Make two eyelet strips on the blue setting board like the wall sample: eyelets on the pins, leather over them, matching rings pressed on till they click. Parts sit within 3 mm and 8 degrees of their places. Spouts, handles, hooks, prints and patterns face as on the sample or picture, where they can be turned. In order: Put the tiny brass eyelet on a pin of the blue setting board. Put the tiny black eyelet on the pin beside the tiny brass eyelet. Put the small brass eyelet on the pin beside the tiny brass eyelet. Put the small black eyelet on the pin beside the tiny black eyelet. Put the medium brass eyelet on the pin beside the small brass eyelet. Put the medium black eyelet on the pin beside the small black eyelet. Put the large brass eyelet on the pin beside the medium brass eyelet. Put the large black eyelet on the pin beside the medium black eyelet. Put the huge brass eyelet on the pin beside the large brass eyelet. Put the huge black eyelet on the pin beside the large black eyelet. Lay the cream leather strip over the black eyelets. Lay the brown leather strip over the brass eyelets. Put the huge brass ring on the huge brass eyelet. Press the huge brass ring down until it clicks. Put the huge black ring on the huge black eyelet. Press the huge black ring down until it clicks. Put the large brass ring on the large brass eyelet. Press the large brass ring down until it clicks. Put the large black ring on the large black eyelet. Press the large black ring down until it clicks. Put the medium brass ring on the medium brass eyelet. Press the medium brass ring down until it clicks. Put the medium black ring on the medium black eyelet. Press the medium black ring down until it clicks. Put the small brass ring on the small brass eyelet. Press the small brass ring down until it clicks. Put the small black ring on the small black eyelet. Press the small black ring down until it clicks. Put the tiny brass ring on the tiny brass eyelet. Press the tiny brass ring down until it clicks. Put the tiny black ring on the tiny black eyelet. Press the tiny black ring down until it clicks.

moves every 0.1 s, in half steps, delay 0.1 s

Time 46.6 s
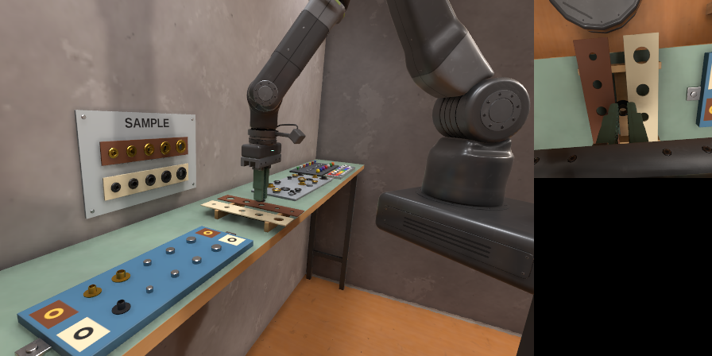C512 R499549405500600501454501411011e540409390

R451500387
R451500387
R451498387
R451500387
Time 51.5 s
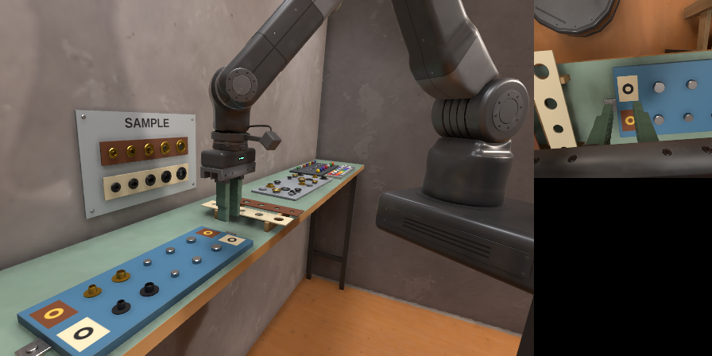C512 R488549379500600500454500411026e538413375

R555500620
R553498620
R554498622
R556498622
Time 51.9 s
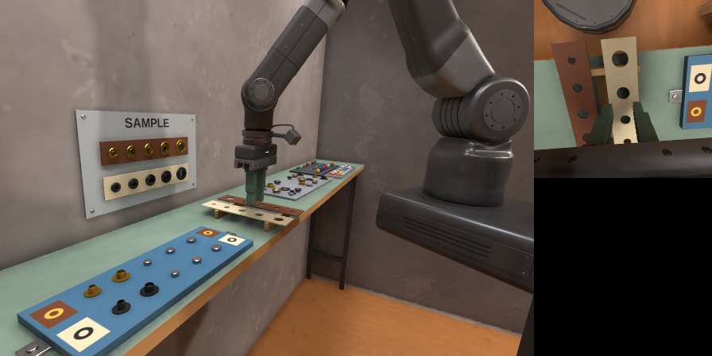C512 R499549405500600500454500411026e540409391

R555500620
R555500620
R553498620
R553498620
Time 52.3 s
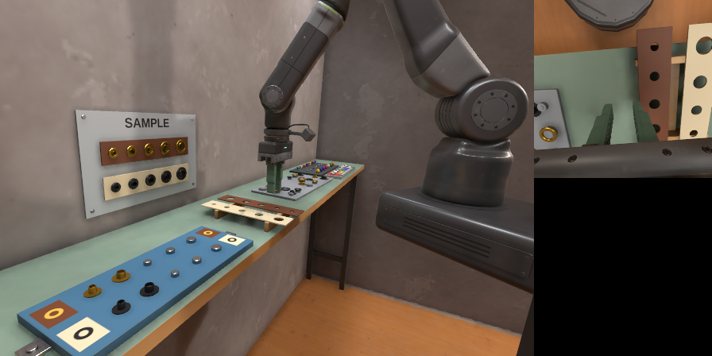C512 R511549431500600500454500411026e544407407

R553498620
R556500622
R556500622
R554500622
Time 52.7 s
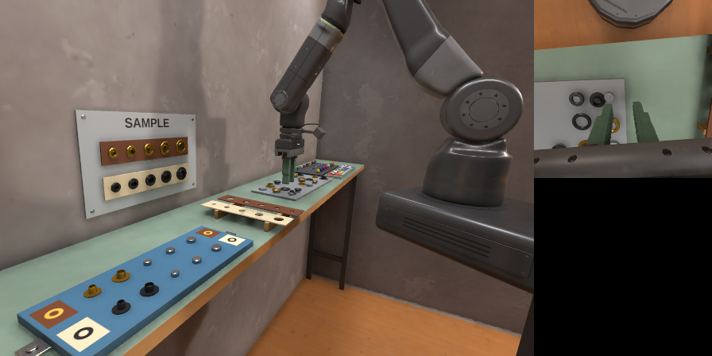C512 R522549457500600500454500411026e549408424

R553498620
R553498620
R553498620
R554498622
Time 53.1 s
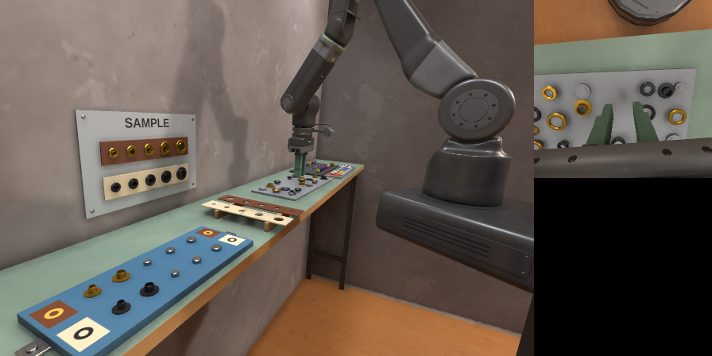C512 R533549483500600500454500411026e556411440

R555498620
R555498620
R553500618
R548504609
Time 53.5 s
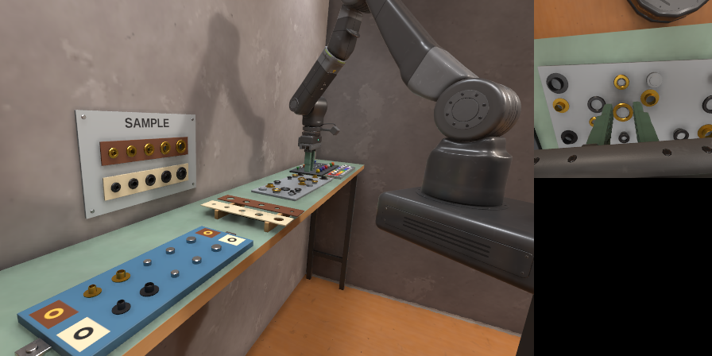C512 R545549509500600500454500411026e563417455

R541510592
R530518564
R515524533
R505520509
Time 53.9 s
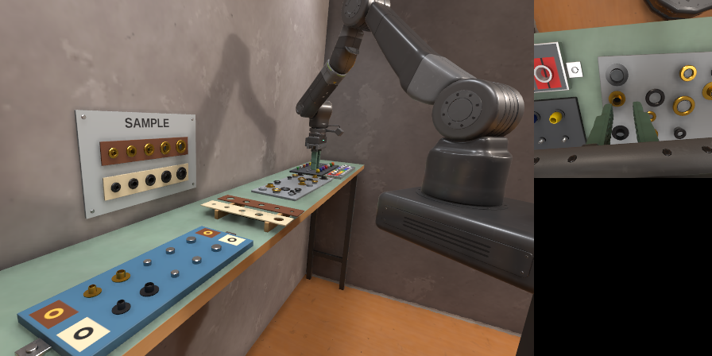C512 R554552529500600500454500411026e568425467

R502510499
hold
hold
hold
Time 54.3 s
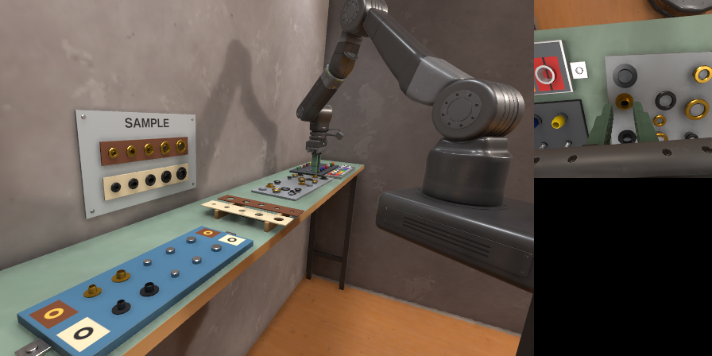C512 R555555530500600500454500411026e568427469

hold
hold
R499498496
hold
R501498496
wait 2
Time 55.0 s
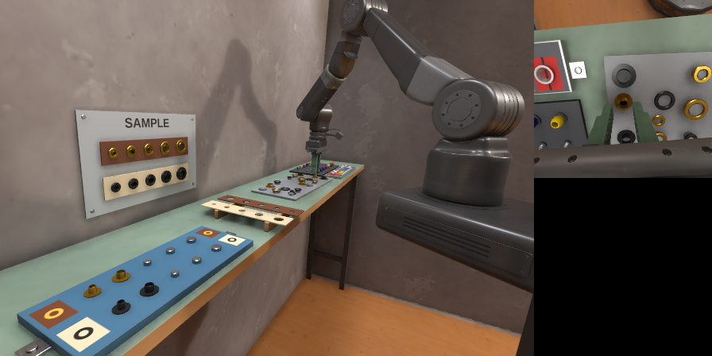C512 R554555530500600500454500411026e568427469

R500506500
R500514500
R501518498
R501514498
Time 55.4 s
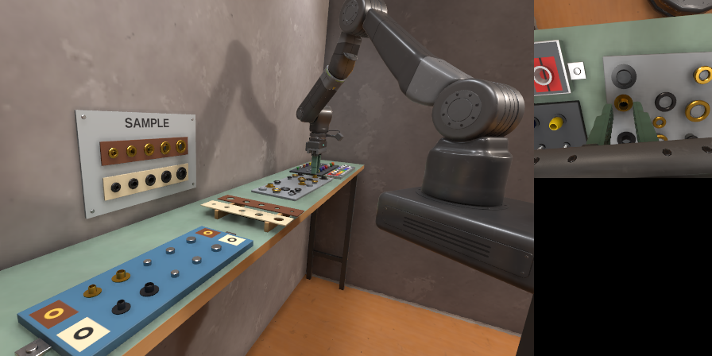C512 R554556530500600500454500411026e567428469

R501510498
R500506500
hold
R501500498
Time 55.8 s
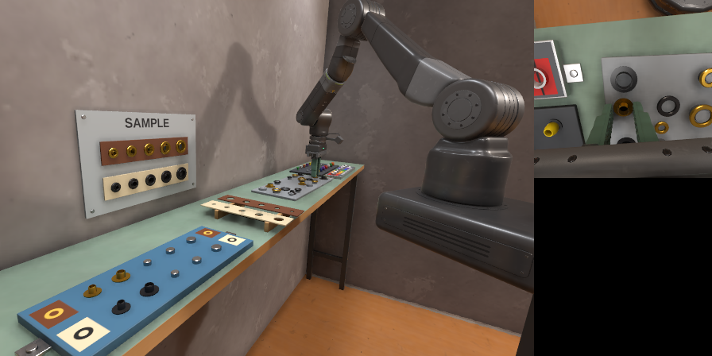C512 R554559530500600500454500411026e567430470

hold
hold
R499498498500500500474
hold
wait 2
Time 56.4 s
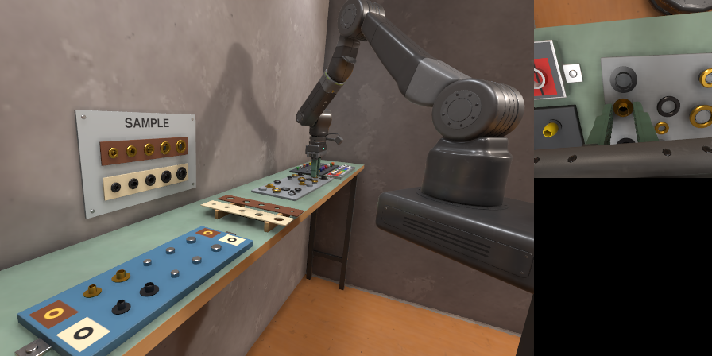C512 R554559530500600500454500411026e567430470

hold
hold
R502496499
R502484499
R498470494
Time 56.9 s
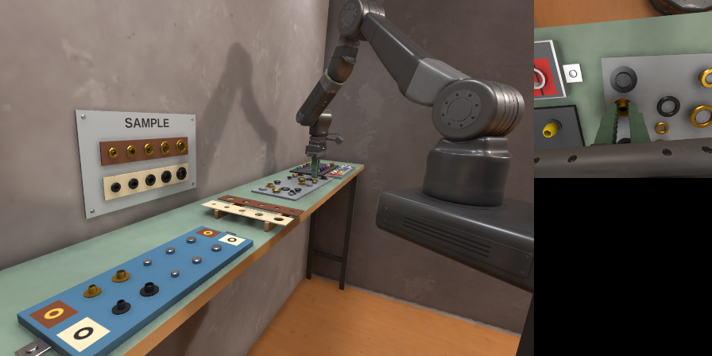C512 R554559530500600500454500411014e567430470

R486456471
R470452444
R457466416
R447484396
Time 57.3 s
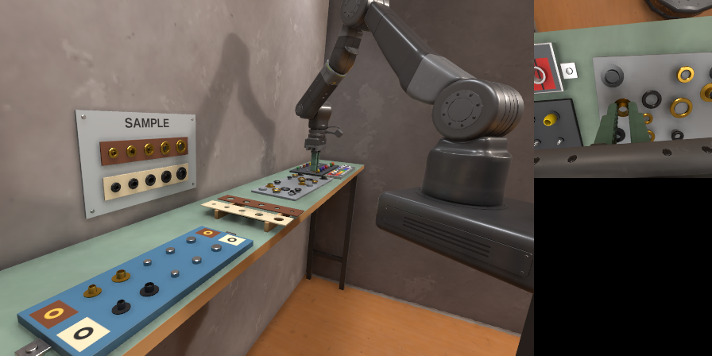C512 R551551524500600501454500411014e567423464

R441496388
R441498388
R443500389
R443498387
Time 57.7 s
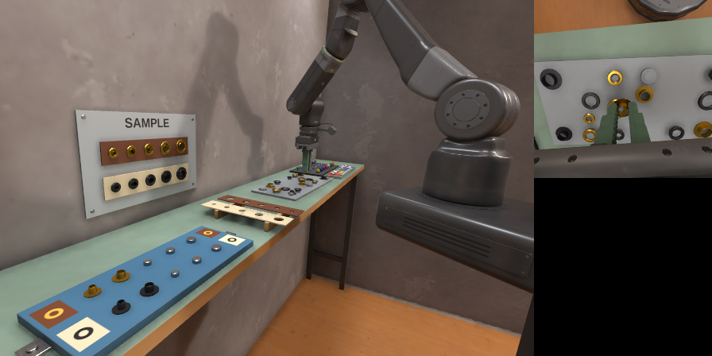C512 R539549501500600501454501411014e560415450

R443500387
R443498387
R443500389
R443498389
